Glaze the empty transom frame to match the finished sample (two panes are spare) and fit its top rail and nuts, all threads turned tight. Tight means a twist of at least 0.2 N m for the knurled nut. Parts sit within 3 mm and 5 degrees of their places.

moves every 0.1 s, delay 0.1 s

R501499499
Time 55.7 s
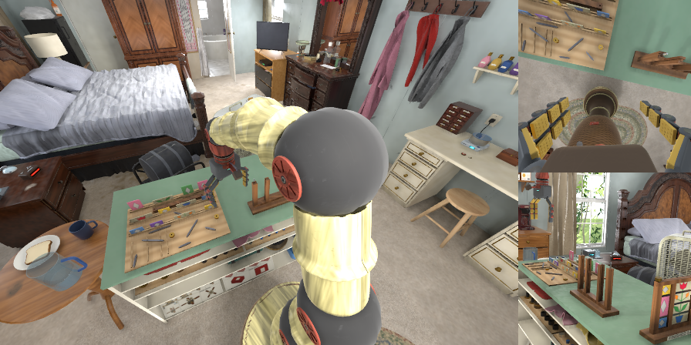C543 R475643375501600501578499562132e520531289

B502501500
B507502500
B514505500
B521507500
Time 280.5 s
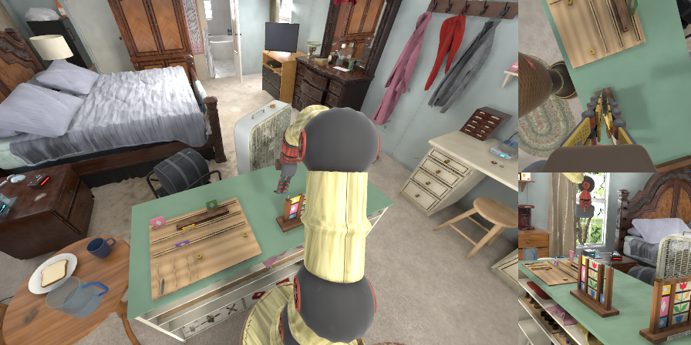C543 R530664400491600498488500599008e532541311

R552491517500493501500
R552492517501493501500
R552493517500493500500
R552493517500493500500
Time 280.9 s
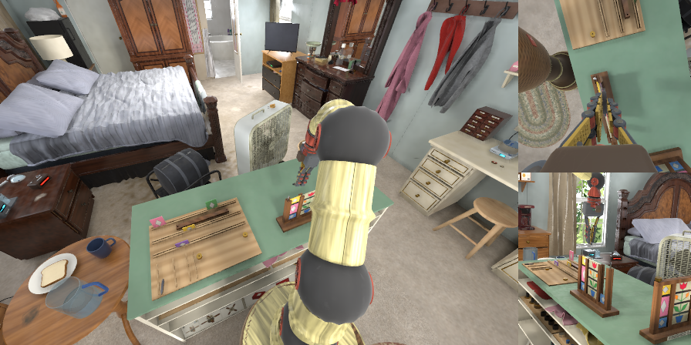C543 R552660408489599497478500598008e540544317

R552493517500493501500
R551494517500493501500
R548498515501493500500
R542505513501494500500
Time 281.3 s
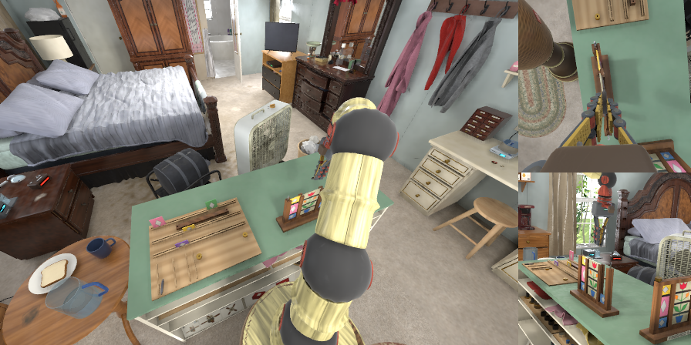C543 R574658415487599495468501595008e550550326

R533513510500496500500
R524521507500497500500
R514527504
R506527501501499499500
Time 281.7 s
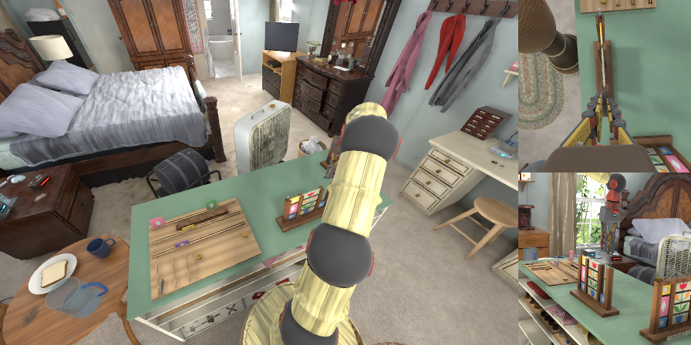C543 R589663420486599493462501592008e558557334

R501520498
R500512498
R500505498
hold
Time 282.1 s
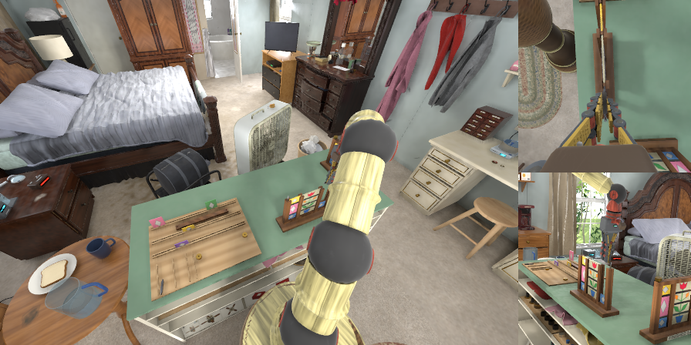C543 R591673421487599494461501592008e559561337

hold
hold
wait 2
R498498497
hold
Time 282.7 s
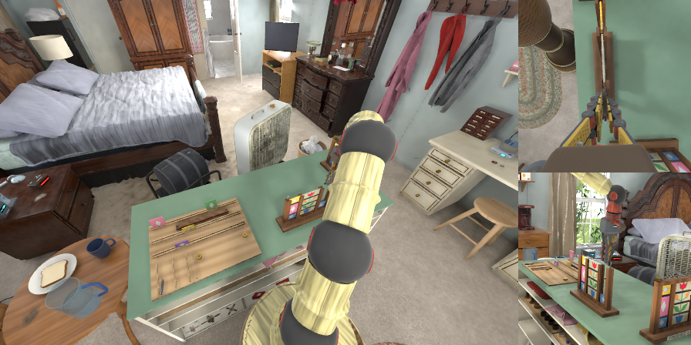C543 R591674421487599494461501592008e560561337

hold
hold
hold
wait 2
R499503498
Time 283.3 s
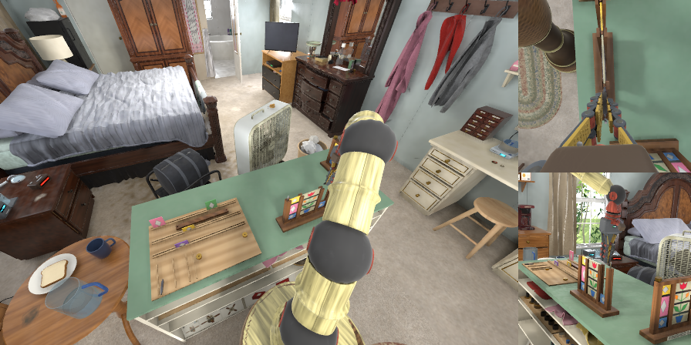C543 R590674420487599494461501592008e559561337

R499508499
R499510499
R500507499
R501503499
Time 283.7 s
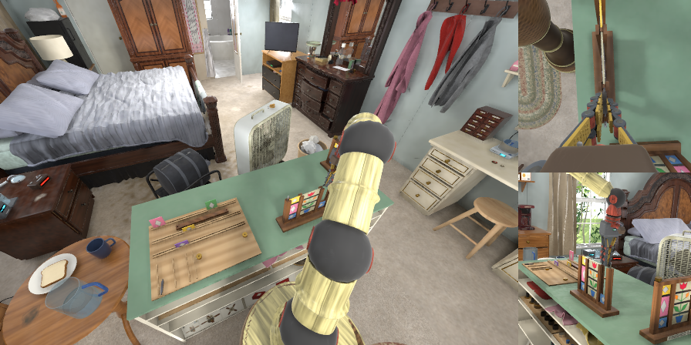C543 R590677420487599494461501592008e560562338

R501499499501500499500
R500499498502500496500
R499501497504500492500
R499502497504500490500
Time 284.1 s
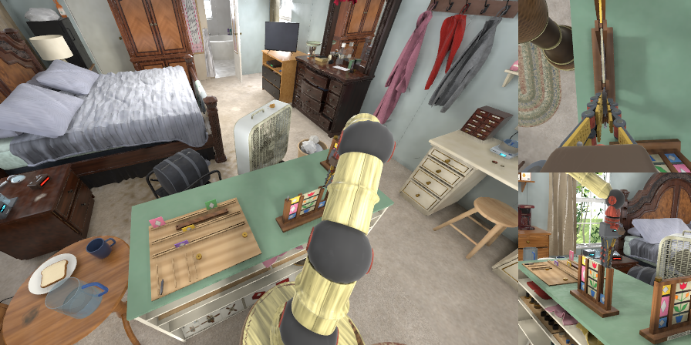C543 R590679420491600496461500592008e559562337

R499504498503500492500
R499510498502500495500
R500517498
R500527498
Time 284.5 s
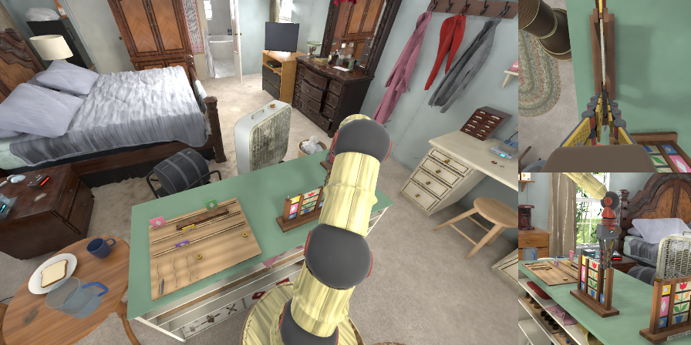C543 R590682421501600500461501592008e556559335

R500536498
R500542499
R500543499
R500537498
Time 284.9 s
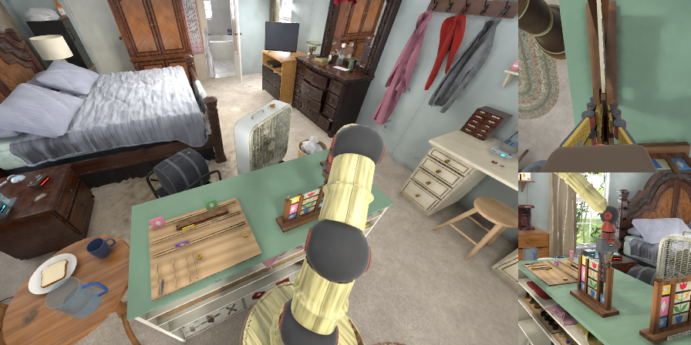C543 R590699420501600499460501592008e557566340

R500529498
R500520498
R500514499
R500506499
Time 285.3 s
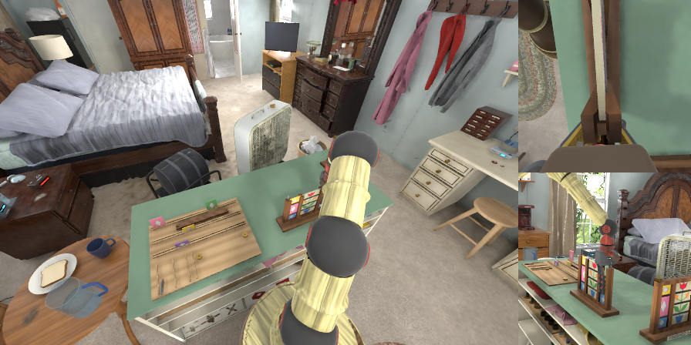C543 R590711420501600500460501592008e559573345

hold
hold
R500498498
R500499499500500500516
hold
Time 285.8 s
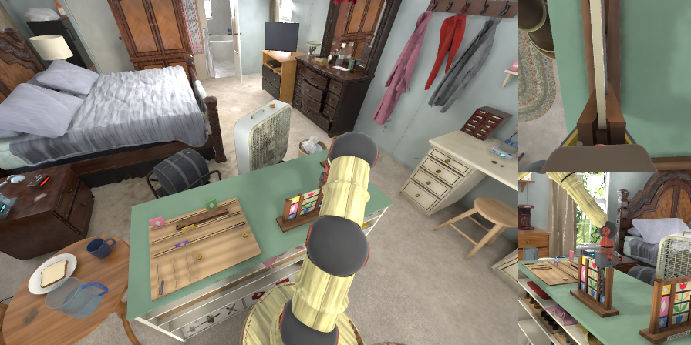C543 R590712420501600500460500592008e559574346

hold
hold
hold
hold
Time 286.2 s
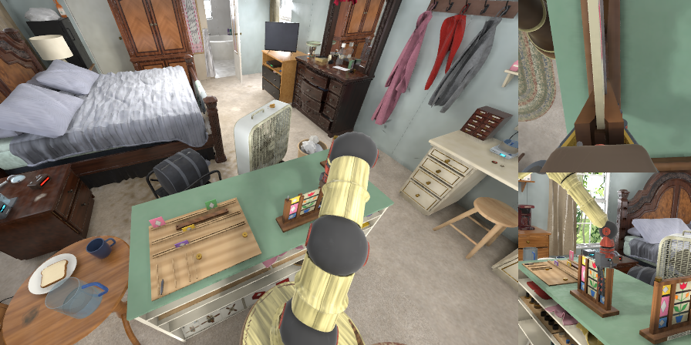C543 R590712420501600500460501592015e559574346

hold
hold
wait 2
R500493498
R500486498
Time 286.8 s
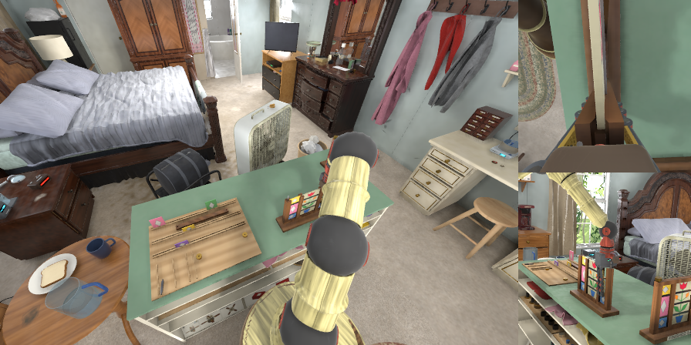C543 R590712420501600500460501592024e559574346

R500476498
R499467498
R499456499
R499449498
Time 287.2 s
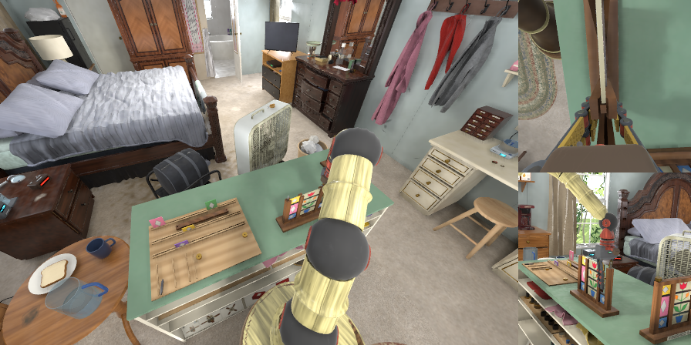C543 R590702420501600500461500592024e558569342

R500444499
R500443499
R500442499
R499442498
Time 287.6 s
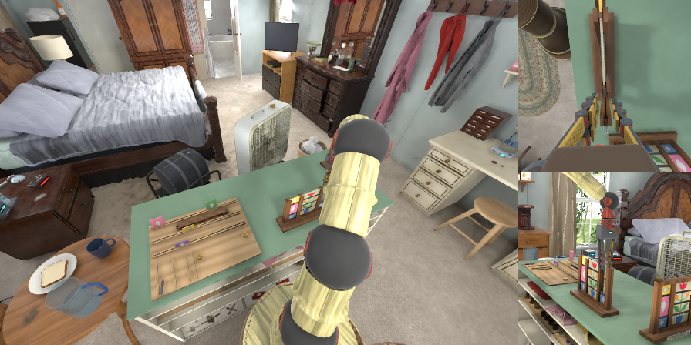C543 R590679420501600500461500592024e555559335

R498444498
R495448498
R487458497
R478470496
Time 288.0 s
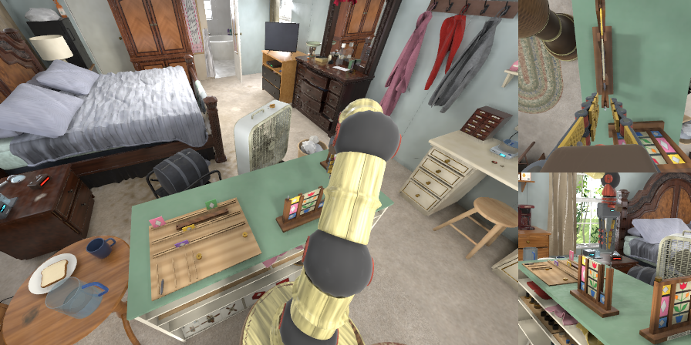C543 R588656420501600500461500592024e552551328

R467484495
R459496493
R451506491
R448510491500499501500
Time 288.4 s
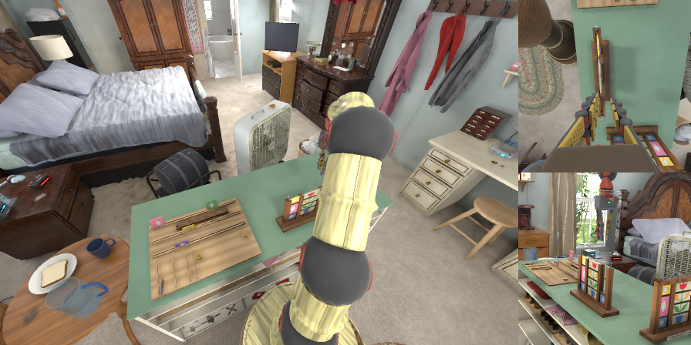C543 R573652418502600500461501592024e545547323

R447512491
R447513491
R446513492
R446513491
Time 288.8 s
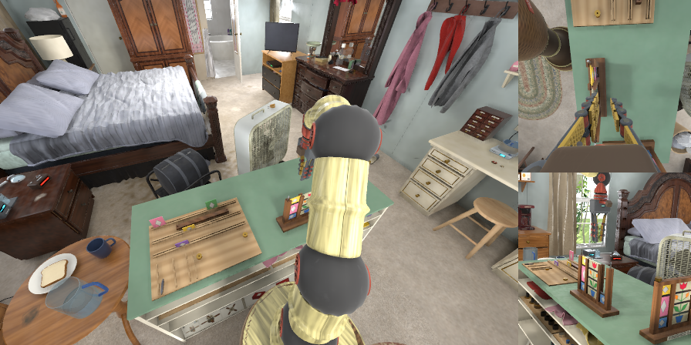C543 R551658415501600500460500592024e538545320

R446513491
R446512491
R446512491
R447513491
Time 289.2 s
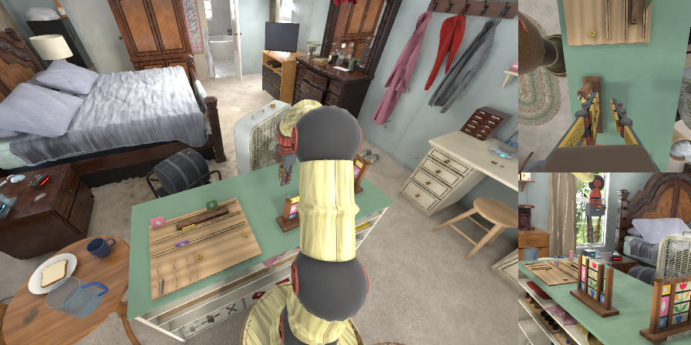C543 R528664413501600500460500592024e530545319

R447513492
R450512492
R468507494
hold
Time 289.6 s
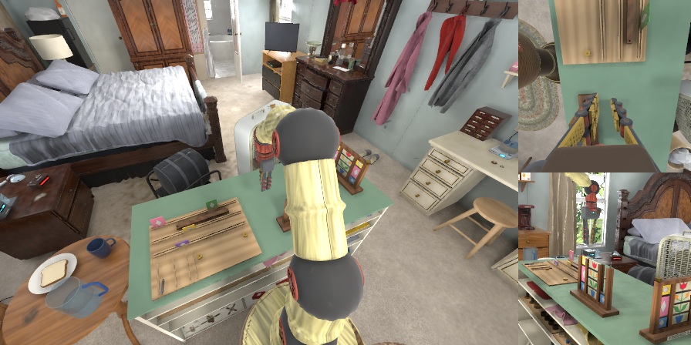C543 R507670410501600500460500592024e522546320

hold
hold
hold
hold
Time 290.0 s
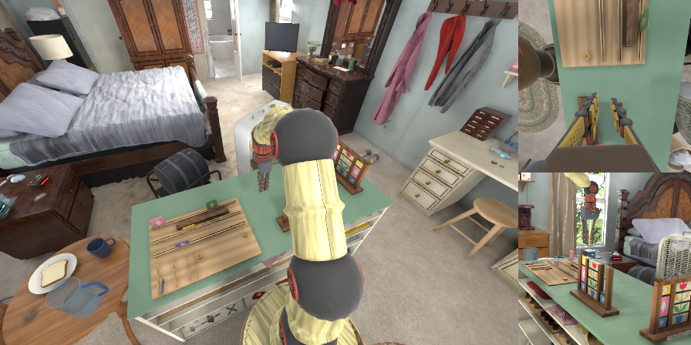C543 R506670410501600500460500592024e521546320

R499499499
R499499499
hold
R500498499
hold
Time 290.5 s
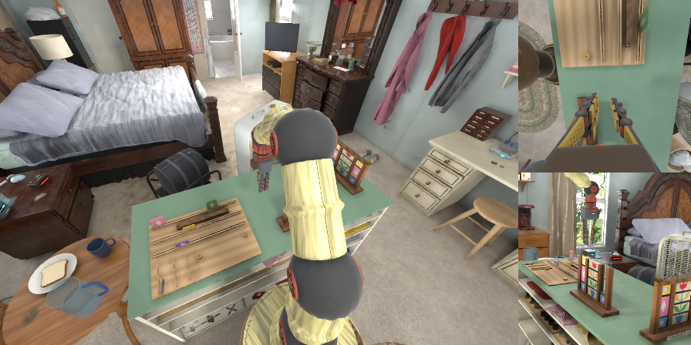C543 R506670410500600500460500592024e521546320

hold
R478504495
R455510492
R444514491
R444513492
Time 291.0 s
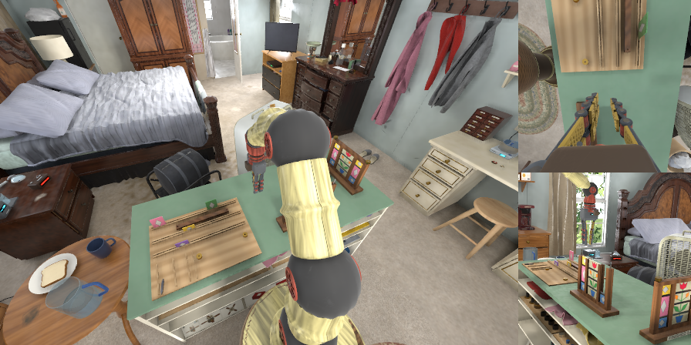C543 R496672409500600500460500592024e517548321

R446513492
R447512492
R447513491
R446512492
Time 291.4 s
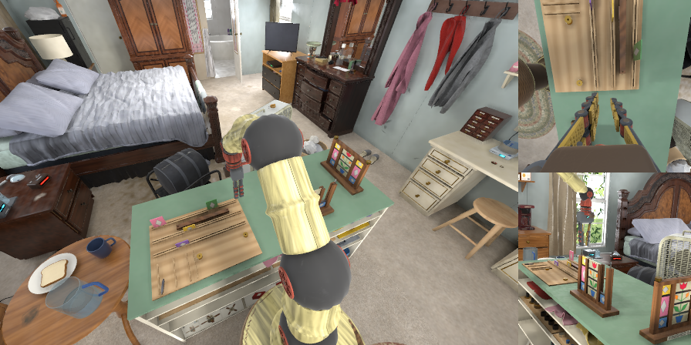C543 R474679406501600500460500592024e508551324

R446513492
R446513492
R446513492
R446512492
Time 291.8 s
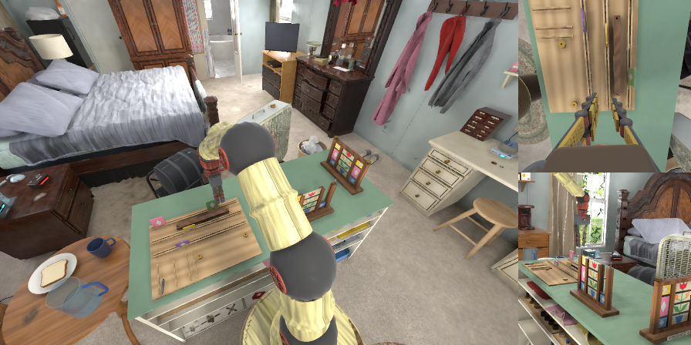C543 R451685403501600500460500592024e496557327

R447512492
R447513492
R447513493
R447513493
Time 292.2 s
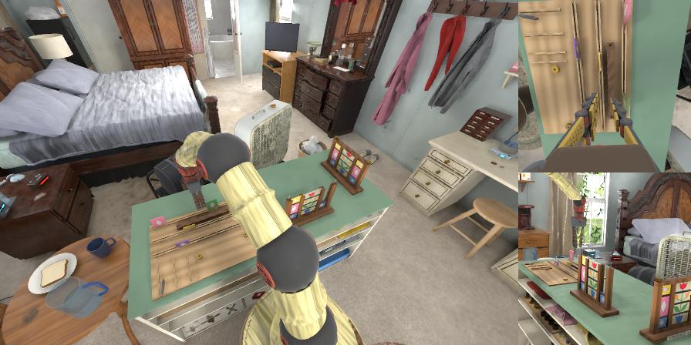C543 R428691400501600501460500592024e484565329

R447513493
R447513492
R447513493
R447512493
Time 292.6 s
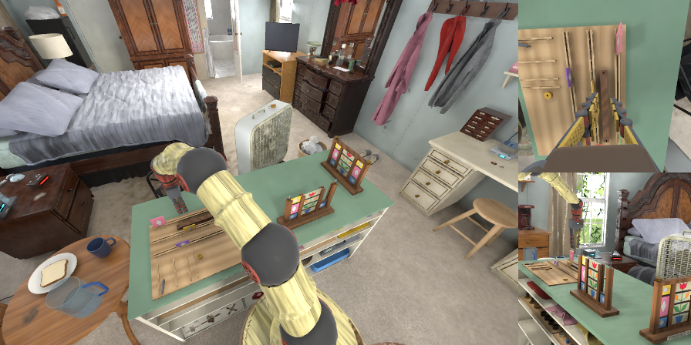C543 R405697397501600501460500592024e470575331

R449512493
R451512493
R458510494
R467507496
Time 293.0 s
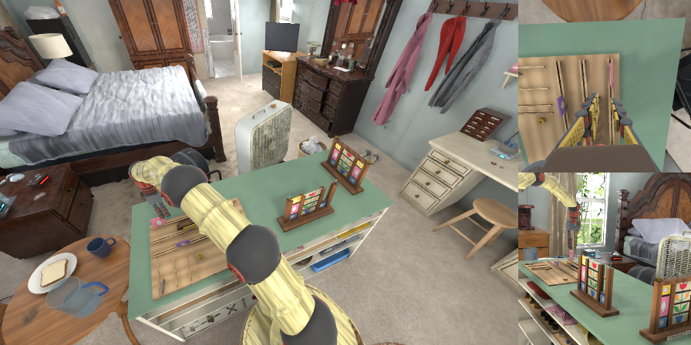C543 R383703394501600501460500592024e457590332

R478504497
R488502498
R495500499500499501500
hold
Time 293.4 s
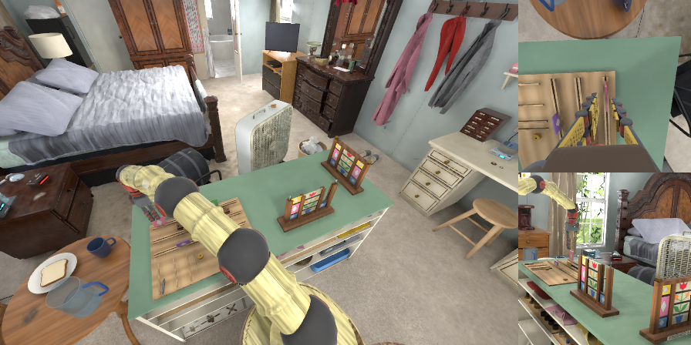C543 R373706393501600501460500592024e451598332

hold
hold
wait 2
R503497500
R504497500
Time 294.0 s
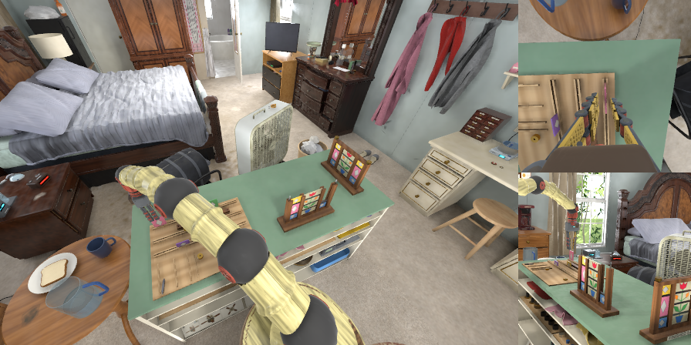C543 R372707393500600501459500591024e451599332

hold
hold
hold
hold
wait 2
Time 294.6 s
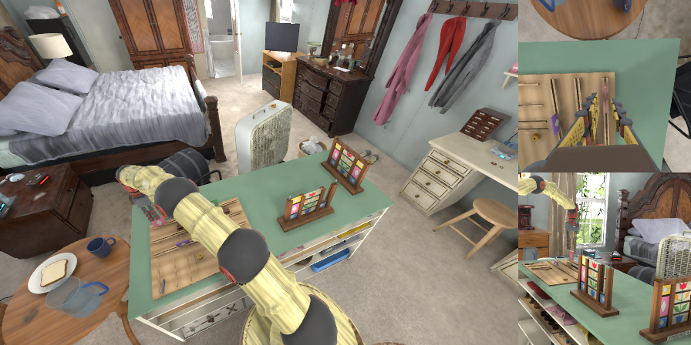C543 R372706393500600501459500591024e451599332

R502504501501501500500
R502511502
R502516501
R502514501500500501500
R502507500
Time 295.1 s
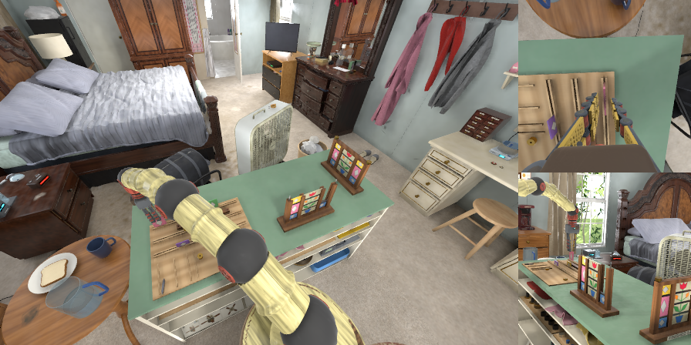C543 R372711394501600501460499592024e450601333

hold
hold
R502498499500500500476
hold
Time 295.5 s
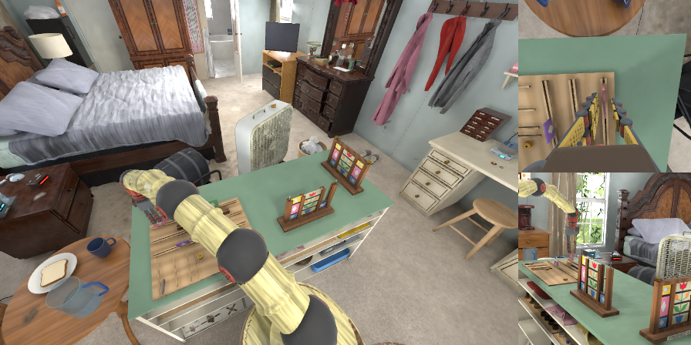C543 R372713394500600501460499592024e450602333

hold
hold
hold
hold
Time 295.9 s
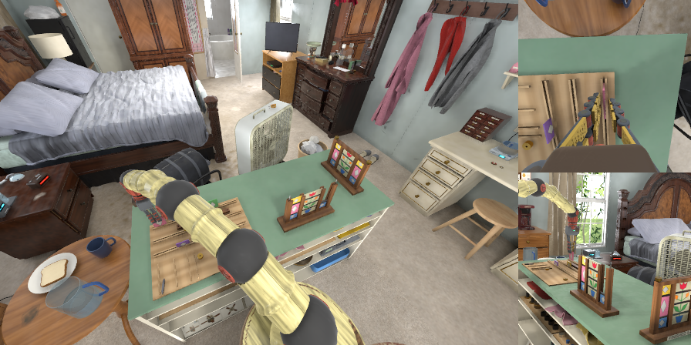C543 R372713394500600501460499592013e450602333

hold
hold
hold
hold
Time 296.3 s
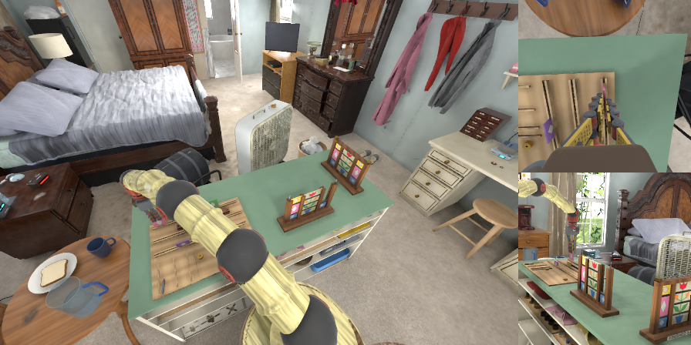C543 R372713394500600501460499592003e450602333

R502492499
R502485499
R503475500
R507468500
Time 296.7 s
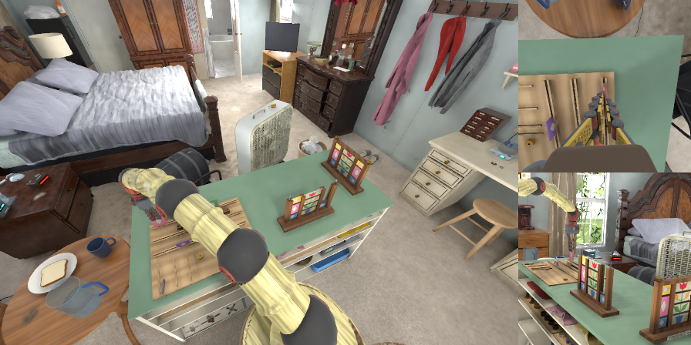C543 R373710393500600501460499592003e451601332

R515462501
R524462502
R536468504499500500500
R545475505
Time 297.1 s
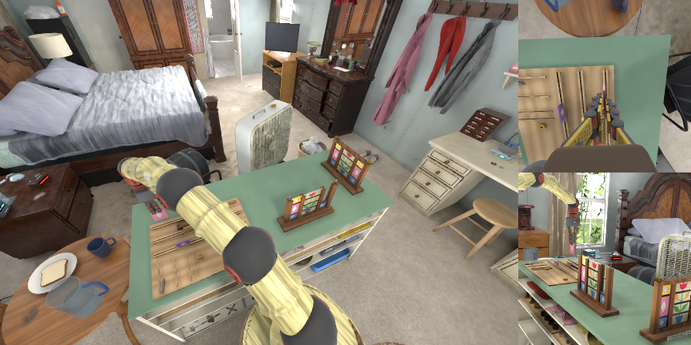C543 R379695394499600502460498592003e456589331

R552480506499501501500
R555483507
R557484507499500500500
R557485507499500500500
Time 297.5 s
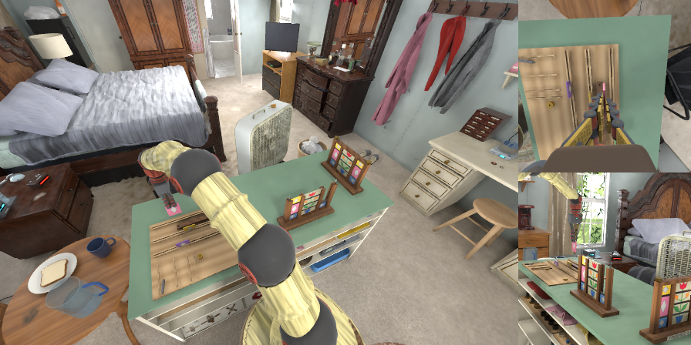C543 R400688397497600501461498592003e469574329

R557485507499500500500
R557485507499500500500
R557484507499500500500
R557484507499500500500
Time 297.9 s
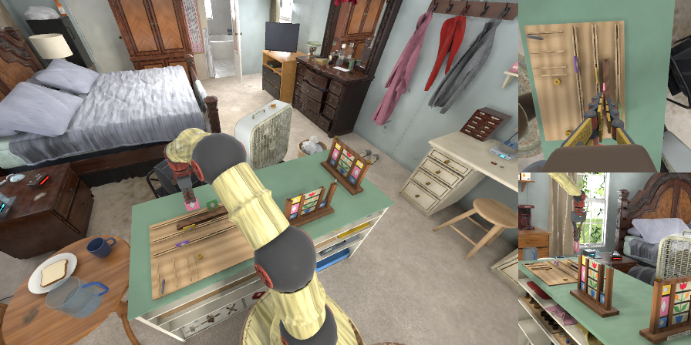C543 R424682400496600500461499592003e483563328

R556484507
R556484507499500500500
R557485507
R557485507499500500500
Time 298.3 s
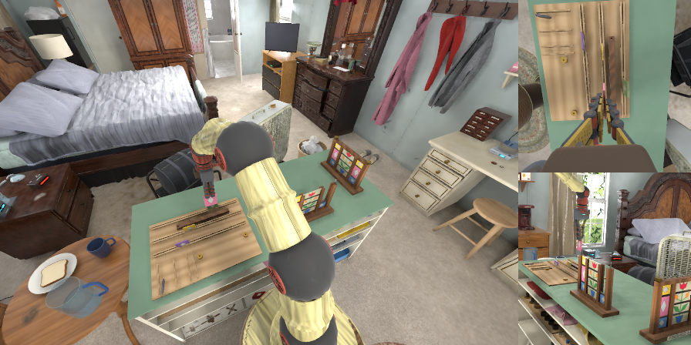C543 R447676403495600499461499592003e497555325

R556485507
R556484507500500500500
R556484507500500501500
R556484507
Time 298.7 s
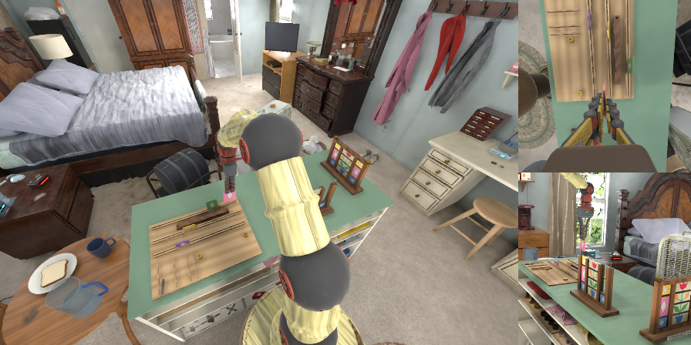C543 R471670406494600498461499592003e508549322

R556485507499500500500
R556484508
R556485507499500500500
R555485507
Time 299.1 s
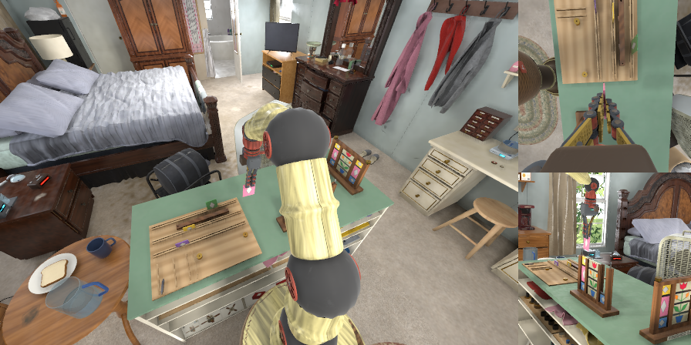C543 R495664409492600497461500592003e518546320

R555484506500500500500
R555484506
R555484506500500500500
R555485507499499500500
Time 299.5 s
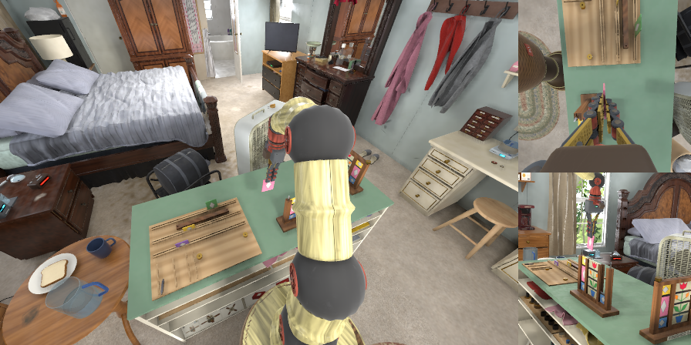C543 R518659412491600497461499592003e527544319

R555484507
R555485507500500500500
R555484506500500500500
R555485506500500500500
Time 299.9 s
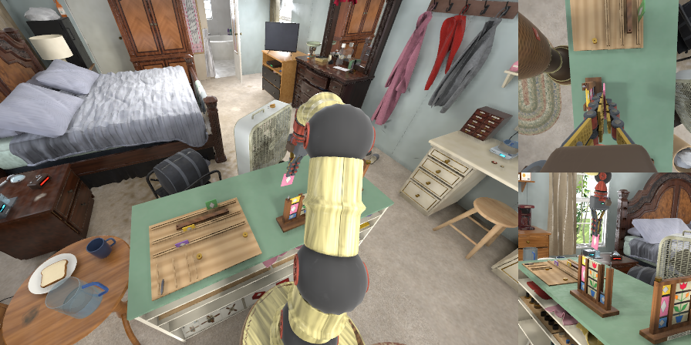C543 R542653415489599496460500592003e535545320

R555484506500500500500
R555485506499500500500
R555484507
R555486506500500500500
